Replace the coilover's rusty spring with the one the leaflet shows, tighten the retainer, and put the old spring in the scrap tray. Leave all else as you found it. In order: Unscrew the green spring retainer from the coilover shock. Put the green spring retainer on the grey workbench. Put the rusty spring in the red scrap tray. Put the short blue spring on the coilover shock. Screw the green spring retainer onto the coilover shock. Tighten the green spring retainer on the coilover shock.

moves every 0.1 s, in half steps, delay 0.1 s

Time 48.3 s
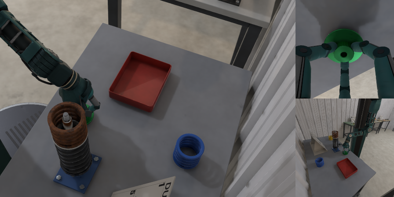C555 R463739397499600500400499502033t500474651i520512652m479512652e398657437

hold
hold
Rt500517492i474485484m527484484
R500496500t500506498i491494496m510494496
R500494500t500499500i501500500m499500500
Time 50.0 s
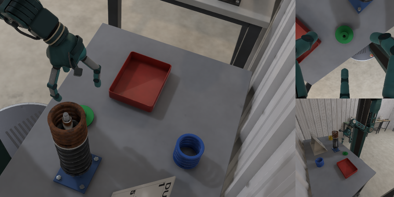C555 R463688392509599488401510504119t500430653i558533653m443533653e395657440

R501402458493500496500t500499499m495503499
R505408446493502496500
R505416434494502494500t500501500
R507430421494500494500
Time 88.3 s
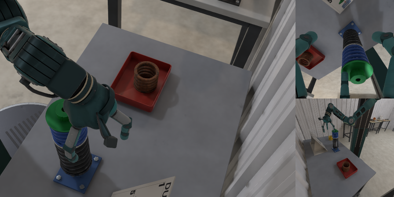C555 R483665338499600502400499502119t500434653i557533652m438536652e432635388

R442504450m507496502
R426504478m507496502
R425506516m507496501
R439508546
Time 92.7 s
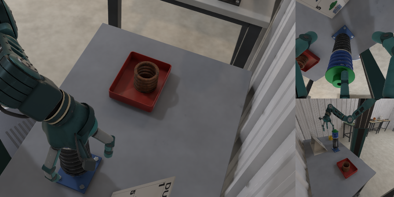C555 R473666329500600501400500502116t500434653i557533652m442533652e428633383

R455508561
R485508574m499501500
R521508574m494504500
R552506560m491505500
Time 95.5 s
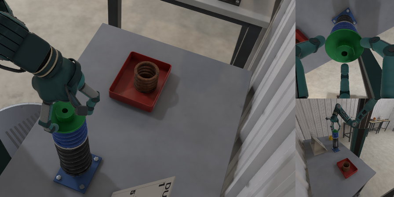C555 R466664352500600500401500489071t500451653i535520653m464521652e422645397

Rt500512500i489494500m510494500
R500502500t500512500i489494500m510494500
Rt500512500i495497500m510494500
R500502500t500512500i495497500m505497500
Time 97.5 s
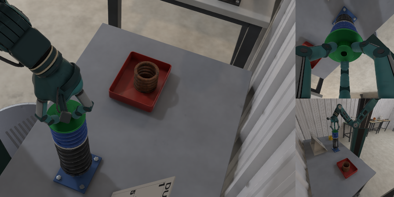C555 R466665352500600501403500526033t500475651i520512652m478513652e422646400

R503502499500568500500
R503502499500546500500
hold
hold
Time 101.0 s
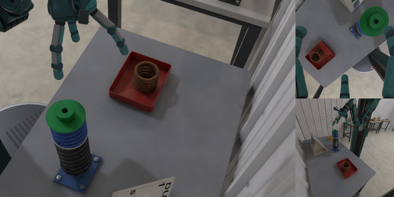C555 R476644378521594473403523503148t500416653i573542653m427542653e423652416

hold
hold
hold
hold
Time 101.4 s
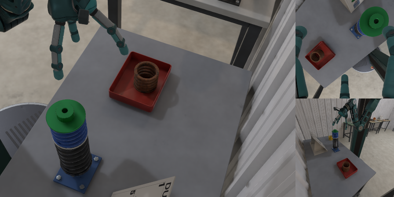C555 R476644378521594473403523503148t500416653i573542653m427542653e423652416

done
